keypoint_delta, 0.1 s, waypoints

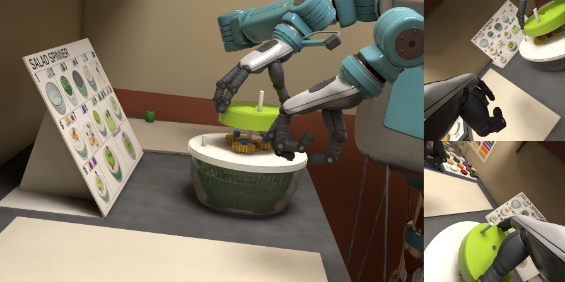R 101 210 1096, -1 100 -1, -93 -1 -37, 96, tips 15 -21 118, 22 113 120, 4 113 123. L 152 226 800, 0 100 0, 97 0 -23, 10, tips 18 -29 107, 18 -65 108, 7 -44 74. Base. Camera 402, 3 25 97, 99 -11 0

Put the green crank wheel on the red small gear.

R502507499496500503497498501t499512504i499489504m500490502 L501499499503501500494500502t500500500i500500500m500500500 B500500500
